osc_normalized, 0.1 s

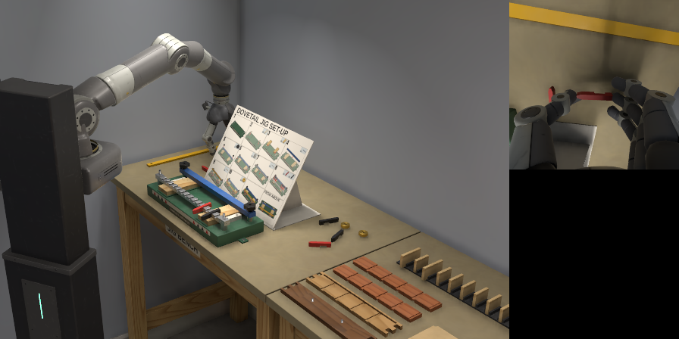R 782 -116 63, 0 0 -100, 89 -45 0, 63, tips 0 -44 176, 30 38 178, 0 43 178, -30 38 178. Base. Camera -1443 -1157 1053, 85 35 -40, 38 -92 0

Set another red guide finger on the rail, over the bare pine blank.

[-0.106, 0.047, 0.067, -0.003, -0.004, -0.011, 0.37, 0.000, 0.000, 0.000, 0.000, 0.000, 0.000, 0.000, 0.000, 0.000, 0.000, 0.000, 0.000, 0.000, 0.000, 0.000]
